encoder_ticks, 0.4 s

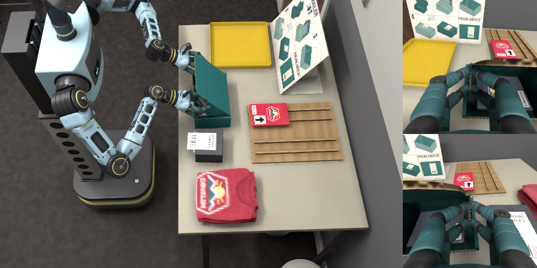R joints 24 33 -53 124 -13 -79 154, 521 -110 945, 86 -2 -50, -4 -100 -3, 0, tips 18 -7 130, 19 6 130, -19 6 130, -19 -7 130. L joints 48 39 -76 123 -3 -83 172, 520 97 948, 86 1 -51, 3 -100 3, 0, tips 19 7 130, 19 -6 131, -19 -7 130, -19 6 131. Torso joints 710. Base. Camera 505 -997 2328, 0 48 -87, 100 -3 -2
2319,2418,1446,3459,1902,1144,3802,0,18,-7,130,19,6,130,-19,6,130,-19,-7,130,2590,2495,1181,3452,2012,1100,4010,0,19,7,130,19,-6,131,-19,-7,130,-19,6,131,710,0,0,2048

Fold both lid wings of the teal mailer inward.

2117,2400,1458,3397,1509,1355,3936,0,19,7,123,19,-15,119,-19,-15,118,-19,14,119,2291,2461,1278,3391,1568,1244,4036,0,19,-6,123,19,16,117,-19,15,118,-19,-15,118,710,0,0,2048
